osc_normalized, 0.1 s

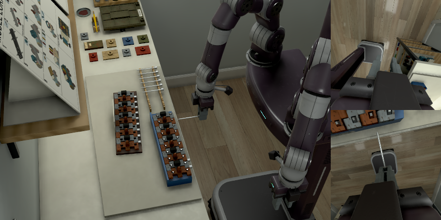R 329 -67 51, 2 -1 -100, -1 -100 1, 11. L 220 419 144, 0 -1 -100, 100 -1 0, 30. Base. Camera 721 1076 1331, -15 -68 -72, -98 21 0

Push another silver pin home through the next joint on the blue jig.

[0.005, 0.181, -0.002, 0.000, 0.000, 0.000, 1.00, 0.002, 0.000, -0.001, 0.000, 0.000, 0.000, 0.36, 0.000, 0.000, 0.000]
